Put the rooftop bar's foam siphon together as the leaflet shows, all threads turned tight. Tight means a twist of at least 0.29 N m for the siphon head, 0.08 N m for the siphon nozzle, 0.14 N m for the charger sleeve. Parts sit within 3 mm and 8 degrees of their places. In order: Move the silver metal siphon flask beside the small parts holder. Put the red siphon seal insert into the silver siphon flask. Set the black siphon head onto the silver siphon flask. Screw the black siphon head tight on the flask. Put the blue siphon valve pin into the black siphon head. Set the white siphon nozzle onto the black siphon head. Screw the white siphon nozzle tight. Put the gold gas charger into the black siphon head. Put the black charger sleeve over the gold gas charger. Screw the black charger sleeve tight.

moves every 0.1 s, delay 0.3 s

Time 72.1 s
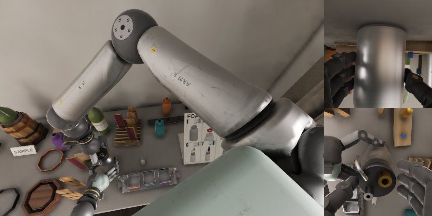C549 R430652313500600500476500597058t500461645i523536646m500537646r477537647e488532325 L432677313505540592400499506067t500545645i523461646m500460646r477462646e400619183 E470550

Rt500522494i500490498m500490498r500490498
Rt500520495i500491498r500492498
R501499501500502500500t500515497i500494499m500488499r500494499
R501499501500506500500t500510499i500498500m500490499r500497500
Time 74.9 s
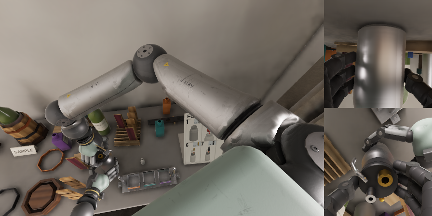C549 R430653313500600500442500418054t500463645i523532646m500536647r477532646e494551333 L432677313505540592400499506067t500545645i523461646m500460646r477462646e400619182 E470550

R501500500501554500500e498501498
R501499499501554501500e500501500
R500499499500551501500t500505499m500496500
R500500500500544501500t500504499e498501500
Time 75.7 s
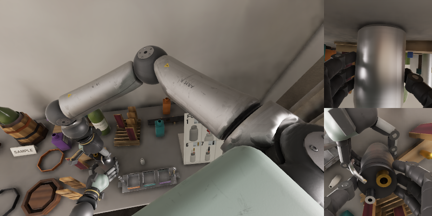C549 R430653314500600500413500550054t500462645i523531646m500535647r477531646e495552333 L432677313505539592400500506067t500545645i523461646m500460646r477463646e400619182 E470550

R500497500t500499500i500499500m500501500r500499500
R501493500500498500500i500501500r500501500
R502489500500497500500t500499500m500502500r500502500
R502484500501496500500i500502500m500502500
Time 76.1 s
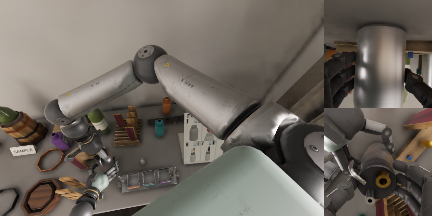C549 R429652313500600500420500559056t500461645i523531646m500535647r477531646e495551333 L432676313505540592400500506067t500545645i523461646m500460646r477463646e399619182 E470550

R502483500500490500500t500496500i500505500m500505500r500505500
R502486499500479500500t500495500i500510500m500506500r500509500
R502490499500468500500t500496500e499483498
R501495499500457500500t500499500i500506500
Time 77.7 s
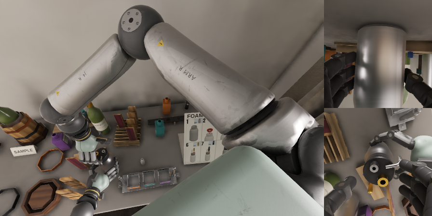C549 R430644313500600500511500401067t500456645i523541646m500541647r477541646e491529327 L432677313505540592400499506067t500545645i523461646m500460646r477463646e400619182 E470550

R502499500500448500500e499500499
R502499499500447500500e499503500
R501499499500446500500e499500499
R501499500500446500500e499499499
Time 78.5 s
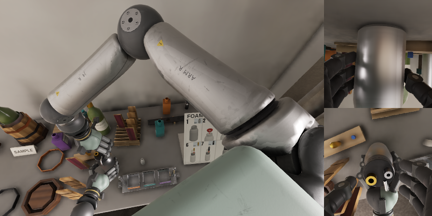C549 R430645313500600500599500513067t500456645i523541646m500541647r477541646e491530327 L432677313505540592400499506067t500545645i523461646m500460646r477463646e400619182 E470550

R501515499500487500500e498516502
R501511499500494500500t500505500i500495500m500495500r500495500e499514502
R502506499t500505500i500496500m500496500r500496500e500509502
Rt500502499i500499500m500499500r500499500e500504501
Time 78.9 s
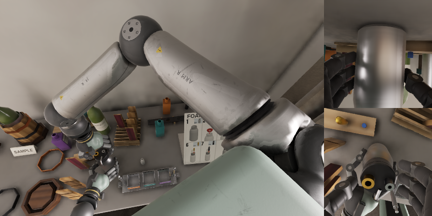C549 R430651313500600500586500551060t500459645i523537646m500538647r477537646e490535328 L432677313505540592400499506067t500545645i523461646m500460646r477463646e400619182 E470550

Rt500509498i500496499m500495499r500496499
Rt500517496i500492499m500491498r500492499
R501499500t500519496i500491499m500489498r500491499
R501499500500502500500i500492499m500488498r500492499
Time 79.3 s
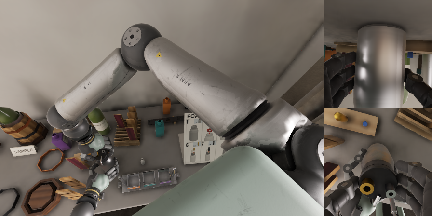C549 R430652313500600500585500552055t500463645i523534646m500536647r477534646e490538329 L432677313505540592400499506067t500545645i523461646m500460646r477463646e400619182 E470550

R502499500500506500500t500512498i500497500m500489499r500495500
R502499500500513500500t500508499i500501500m500492499r500497500
R502499501500524501500t500505499i500502500m500493499r500499500
R502499500500535501500t500504500i500503501m500494500
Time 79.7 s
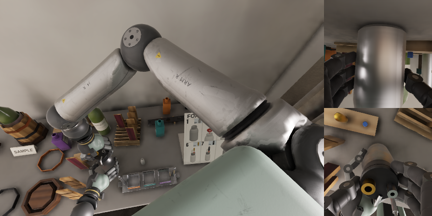C549 R430652313500600500587500549052t500466644i523527646m500536647r477530646e490538329 L432677313505540592400499506067t500545645i523461646m500460646r477462646e400619183 E470550

R502499500500545500500t500503500r500501500
R502499500501551500500t500502500m500495500
R502500499501553501500t500502500i500502500
R501500499500554501500m500496499
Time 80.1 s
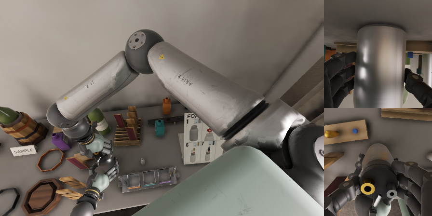C549 R430652314500600500600500500054t500464645i523530646m500536647r477531646e492543331 L432677313505540592400499506067t500545645i523461646m500460646r477463646e400619182 E470550

R501499499500555500500t500501500r500501500
R501499499500554500500e500508501
R501500498501555501500t500502500e498501500
R501499499501554500500t500503499i500499500m500494499r500499500e498500499
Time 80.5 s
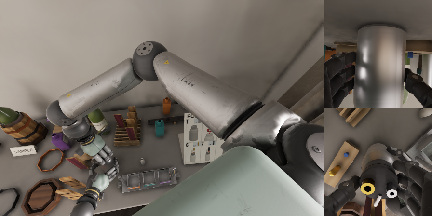C549 R430652314500600500569500428055t500464645i523532646m500536647r477531646e495551333 L432677313505540592400499506067t500545645i523461646m500460646r477463646e400619182 E470550

R501499499500554500500t500504499e499499499 Le500500501
R501499499500554501500m500494500e501499500
R501500499501555501500m500495500e499499499
R502500499500554500500t500503500e498504500
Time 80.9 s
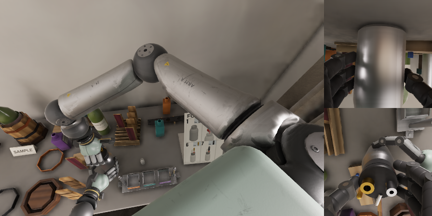C549 R430652313500600500494500400054t500464645i523531646m500536646r477531646e494550333 L432676313505540592400499506067t500545645i523461646m500460646r477463646e399619182 E470550

R501499499500554500500e500503499
R501500499500555501500e499502501
R501500499501554501500e498500500
R501499499500555500500e498500499
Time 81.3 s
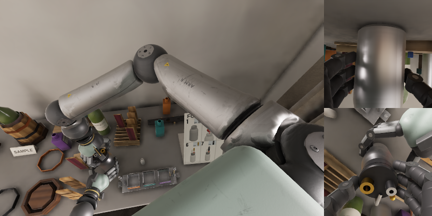C549 R430653313500600500422500437054t500463645i523531646m500535647r477531646e494552333 L432677313505540592400499506067t500545645i523461646m500460646r477463646e400619182 E470550

R500499499500554500500e499501498
R500500499500551501500e500502500
R501500500501544501500e499501500
R501500500501533500500t500505499
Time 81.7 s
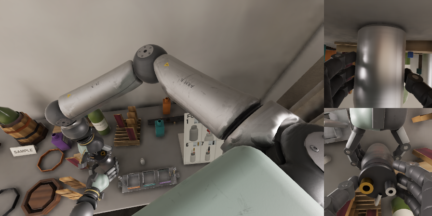C549 R430653313500600500401500514054t500463645i523531646m500535647r477531646e494552333 L432677313505540592400500506067t500545645i523461646m500460646r477463646e400619183 E470550

R501499499500522500500
R500499499500513501500t500503500m500498500
Rt500501500m500499500
R501497500500500500500t500499500i500501500m500501500r500501500
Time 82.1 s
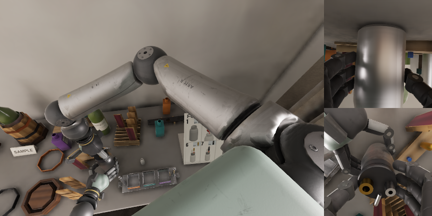C549 R430653313500600500421500561054t500463645i523531646m500535647r477531646e494553333 L432677313505540592400500506067t500545645i523461646m500460646r477463646e399619183 E470550

R501493500t500499500
R501489500500498500500t500499500i500502500m500501500r500502500
R502485500500495500500t500499500i500502500m500502500r500502500
R502483500500489500500t500496500i500505500m500505500r500505500
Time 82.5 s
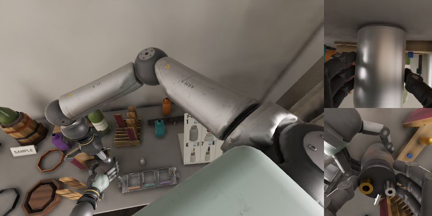C549 R430652313500600500424500564056t500461645i523531646m500536647r477531646e495553333 L432677313505540592400500506067t500545645i523461646m500460646r477463646e400619182 E470550

R502486500500479500500t500495500i500509500m500506500r500509500e500483500
R502490500500468500500t500496500e499483499
R501495500500456500500e497483496
R501498499499448499500
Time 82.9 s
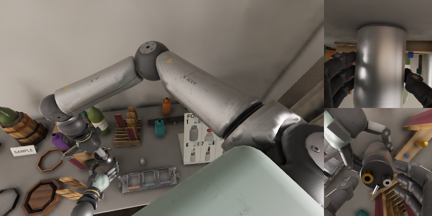C549 R430646313500600500413500550063t500459645i523536646m500539647r477536646e495547334 L432677313505540592400499506067t500545645i523461646m500460646r477463646e400619182 E470550

R502500499500445499500
R501498500500445500500
R502499500499445500500e495483493
R502499500499445500500
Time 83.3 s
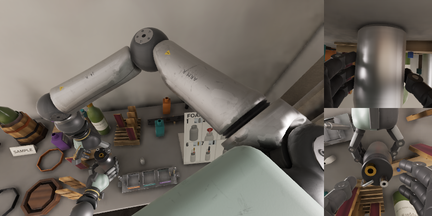C549 R430644313500600500402500478067t500457645i523541646m500542647r477541646e494539332 L432676313505540592400499506067t500545645i523461646m500460646r477463646e400619182 E470550

R502499500500445500500
R502500499500445500500e494484490
R501499499500445500500e495488492
R501499500500446500500e498496497
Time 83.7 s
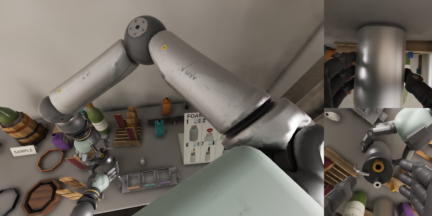C549 R430645313500600500451500413067t500457645i523541646m500542647r477541646e492533329 L432677313505540592400499506067t500545645i523461646m500460646r477463646e400619182 E470550

R502499500499445500500e499500499
R502499500500444499500e499503500
R501499500500445500500e500503501
R501499499500445500500e499500499
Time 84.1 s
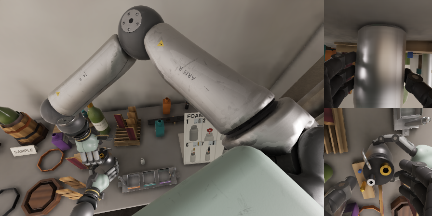C549 R430645313500600500532500405067t500457645i523541646m500542647r477541646e491529327 L432677313505540592400499506067t500545645i523461646m500460646r477463646e400619183 E470550

R502499499500446500500e499500499
R502499499500445500500e499502500
R501499500500444500500e499502500
R501500500499444500500e499500499
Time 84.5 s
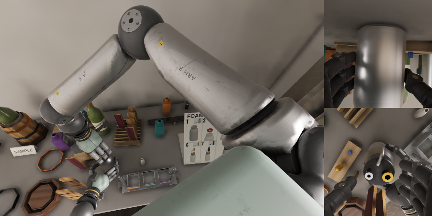C549 R430644313500600500591500459067t500457645i523541646m500542647r477541646e491529327 L432677313505540592400499506067t500545645i523461646m500460646r477463646e400619182 E470550

R502500500499445500500e499502500
R502499500500445500500e499500499
R501499499500445500500e498500498
R501499499500445500500e499503500
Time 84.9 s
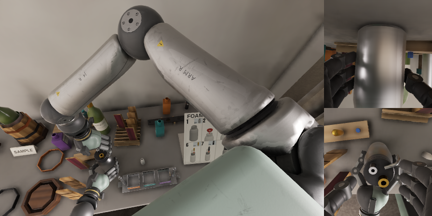C549 R430645313500600500591500541067t500457645i523541646m500542647r477541646e491530327 L432677313505540592400499506067t500545645i523461646m500460646r477463646e400619182 E470550

R501499499500445500500e500503501
R502501500500448500500e499500499
R502506500500454500500
R501511499500464500500t500502499i500497500m500497499r500497500
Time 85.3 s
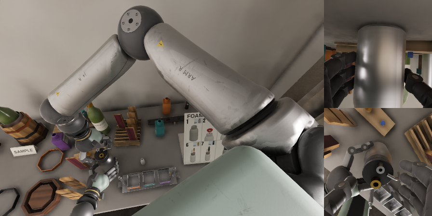C549 R430645313500600500531500595067t500457645i523541646m500542647r477541646e491530327 L432677313505540592400499506067t500545645i523461646m500460646r477463646e400619183 E470550

R501515499500475500500t500506499i500494500m500494499r500494500 Lt500469495i500518497r500516498
R502515500500486500500t500509500i500490500m500491500r500490500
R502511500500494500500t500511500i500489500m500489500r500489500
R502506500i500489500m500489500r500489500
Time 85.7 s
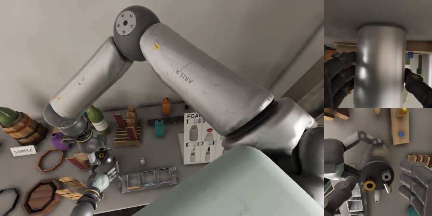C549 R430649313500600500476500597063t500458645i523539646m500539646r477539646e489530325 L432677313505540592400499506067t500545645i523461646m500460646r477462646e400619183 E470550

Rt500508499i500499500m500497500r500499500
R501501500500500500500t500519496i500496499m500492499r500496499
Rt500529491i500492497m500486497r500492497
Rm500484496
